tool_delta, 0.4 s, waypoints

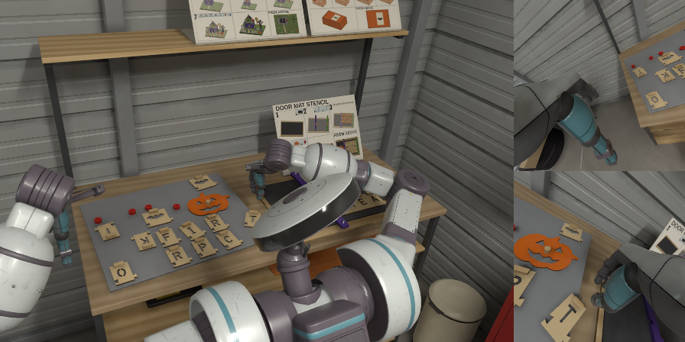R 55 927 1352, 0 100 1, -28 -1 96, 22, tips 21 37 153, 30 79 155, 6 80 155. L -430 718 795, -1 100 0, 66 0 -75, 119, tips 21 14 152, 30 -130 154, 6 -130 154. Base. Camera 1021, 3 53 85, 100 -6 0

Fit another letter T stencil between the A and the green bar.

R517485508500499532501t500500500i500500500m500500500 B500500500
